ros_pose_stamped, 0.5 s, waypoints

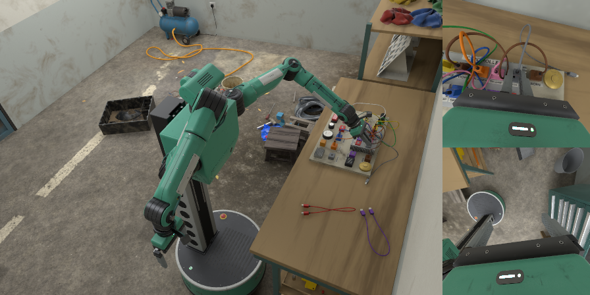R 262 -537 420, 0 0 -100, 0 -100 0, 110. L 683 577 90, 65 0 -76, 1 -100 0, 15. Base. Camera 822 -963 1471, -42 60 -68, 87 48 -12
right_pose: {position: {x: 0.2618, y: -0.5367, z: 0.4200}, orientation: {x: 1.000, y: 0.000, z: -0.002, w: 0.000}}
right_gripper: {position: 0.1100}
left_pose: {position: {x: 0.6830, y: 0.5768, z: 0.0904}, orientation: {x: -0.939, y: -0.003, z: -0.344, w: 0.001}}
left_gripper: {position: 0.0148}
base: {forward: 0.0000, left: 0.0000, turn_left: 0.000}

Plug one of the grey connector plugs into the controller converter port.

right_pose: {position: {x: 0.2615, y: -0.5365, z: 0.4202}, orientation: {x: 1.000, y: 0.000, z: -0.001, w: 0.000}}
left_pose: {position: {x: 0.6719, y: 0.5895, z: 0.0898}, orientation: {x: -0.939, y: -0.003, z: -0.345, w: 0.001}}
left_gripper: {position: 0.0000}
base: {forward: 0.0000, left: 0.0001, turn_left: 0.000}
